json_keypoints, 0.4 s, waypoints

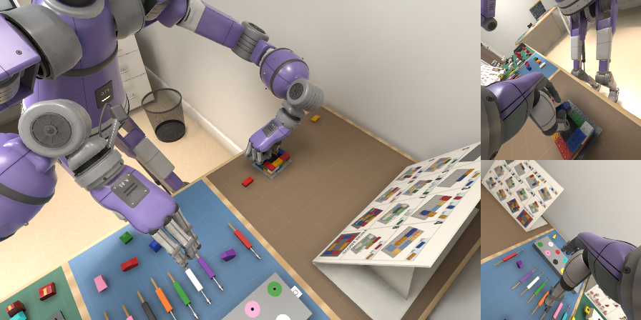R 419 -206 225, 0 0 -100, 100 0 0, 96, tips 15 -12 123, 21 106 124, 4 106 125, -13 107 122. L 403 169 32, 0 0 -100, 57 82 0, 10, tips 18 -29 107, 18 -64 108, 7 -44 74, -10 -40 66. Base. Camera 658 -331 655, -37 55 -75, 85 52 -4
{"right": {"points": [418.4, -205.8, 345.4, 360.5, -205.8, 225.3, 476.5, -205.8, 225.4], "thumb": [14.9, -12.0, 123.1], "index": [21.1, 105.6, 124.2], "middle": [3.9, 106.3, 125.3], "ring": [-12.6, 106.7, 121.6]}, "left": {"points": [402.8, 169.4, 152.1, 411.5, 181.5, 32.1, 394.6, 157.2, 32.1], "thumb": [17.5, -29.3, 106.6], "index": [17.8, -64.2, 107.8], "middle": [6.6, -43.7, 73.6], "ring": [-9.8, -40.5, 65.6]}, "base": [0.0, 0.0, 0.000]}

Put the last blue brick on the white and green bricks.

{"right": {"points": [418.6, -205.9, 345.1, 360.6, -205.9, 225.1, 476.6, -205.8, 225.2]}, "left": {"points": [402.8, 169.4, 142.2, 410.6, 180.3, 22.2, 395.2, 158.3, 22.2], "thumb": [17.5, -32.3, 106.6], "index": [17.8, -61.2, 107.8], "middle": [6.6, -43.7, 73.0], "ring": [-9.8, -40.4, 65.1]}, "base": [0.1, 0.0, 0.000]}
